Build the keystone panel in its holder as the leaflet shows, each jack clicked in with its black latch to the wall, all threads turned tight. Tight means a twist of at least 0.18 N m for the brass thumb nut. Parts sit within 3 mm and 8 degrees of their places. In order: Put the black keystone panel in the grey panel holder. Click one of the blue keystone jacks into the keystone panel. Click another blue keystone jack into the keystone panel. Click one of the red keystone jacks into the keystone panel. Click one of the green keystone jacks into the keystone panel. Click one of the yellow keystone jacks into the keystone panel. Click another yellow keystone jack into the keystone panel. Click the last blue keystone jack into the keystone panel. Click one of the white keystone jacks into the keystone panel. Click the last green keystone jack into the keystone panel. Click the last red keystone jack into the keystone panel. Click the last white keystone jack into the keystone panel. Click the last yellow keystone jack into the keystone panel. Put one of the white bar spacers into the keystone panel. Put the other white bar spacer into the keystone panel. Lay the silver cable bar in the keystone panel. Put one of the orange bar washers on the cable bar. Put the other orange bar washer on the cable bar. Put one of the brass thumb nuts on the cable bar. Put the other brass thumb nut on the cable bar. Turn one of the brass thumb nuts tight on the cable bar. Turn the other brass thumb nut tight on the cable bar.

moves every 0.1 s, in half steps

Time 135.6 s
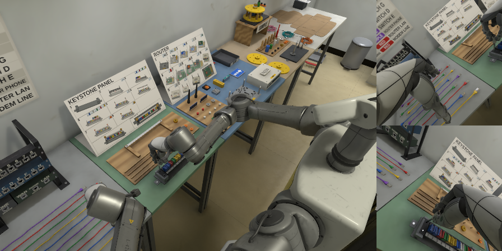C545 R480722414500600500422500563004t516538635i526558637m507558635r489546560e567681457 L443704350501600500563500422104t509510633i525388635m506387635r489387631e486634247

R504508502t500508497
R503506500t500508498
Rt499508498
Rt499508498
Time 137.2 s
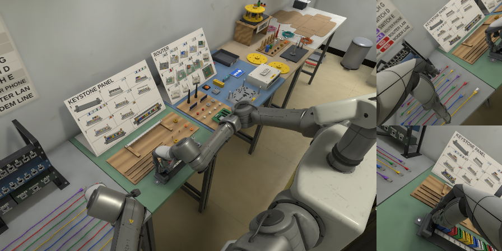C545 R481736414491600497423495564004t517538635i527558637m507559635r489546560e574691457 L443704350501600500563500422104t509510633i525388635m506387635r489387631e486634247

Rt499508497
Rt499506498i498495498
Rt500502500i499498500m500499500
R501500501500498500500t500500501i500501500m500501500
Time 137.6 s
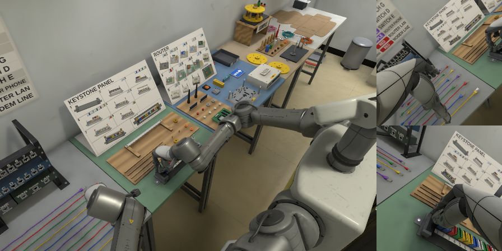C545 R481736414491600497423495564005t516538635i527559637m507559635r489546560e574691457 L443704350501600500563500422104t509510633i525388635m506387635r489387631e486634247

Rt500499500
R503498500500498500500i500501500m500501500
Rt500499499i500501500m500502500
R503494500t500497500i500503500m500504500
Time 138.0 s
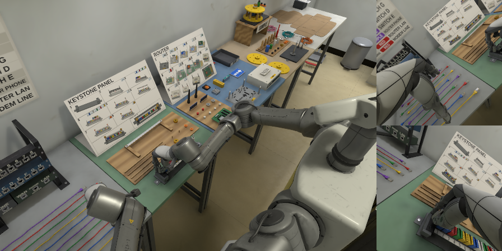C545 R481736414491600497422495563008t516536635i527560637m507561635r489546560e574691458 L443704350501600500563500422104t509510633i525388635m506387635r489387631e486634247

R503484500t499494500i499508499m500507500r500499503
R501468501t499493500i499512499m500509500r500499506
R496448514t499496499i499508499r500499506
R490438531t500499500r500499506e493460519
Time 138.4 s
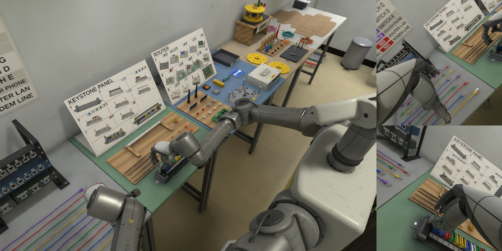C545 R480728416491600497422495563024t515530634i526570636m507570635r489545566e574688459 L443704350501600500563500422104t509510633i525388635m506387635r489387631e486634247

R476454561t500501500r500499505e501460526
R466480589e508470525
R462502603500500497500e509478519
R462512603502500496500e503480513
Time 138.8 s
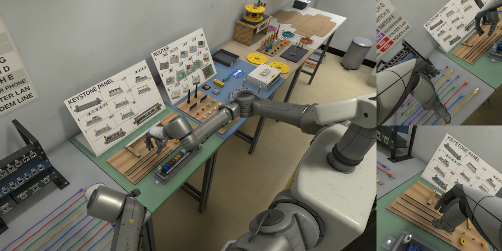C545 R473725434493600497422496563024t515531634i526570635m507570635r489544571e575681464 L443703350500600500563500422104t509510633i525388635m506387635r489387631e486634247

R460518600502500496500r500500501e497484505
R460520600504500496500e490486498
R460518600504500496500e485486492
R461518601503500497500e481486487
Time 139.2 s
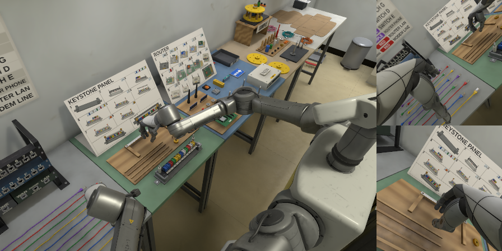C545 R464730455497600499422499563024t515531634i526570635m507570635r489544571e573677464 L443704350500600500563500422104t509510633i525388635m506387635r489387631e486634247

R463520597503500497500
R466520589503502497500
R474524571503502497500
R483530550
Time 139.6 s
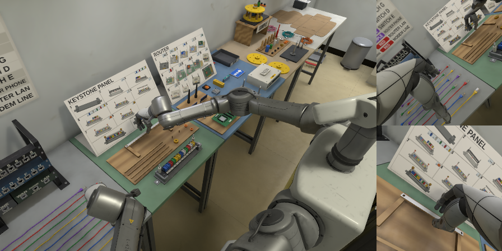C545 R457735472500600499422501563024t515531634i526570635m507570635r489544571e568675460 L443704350500600500563500422104t509510633i525388635m506387635r489387631e486634247

R491528526503500500500
R499522508
R503512500
hold
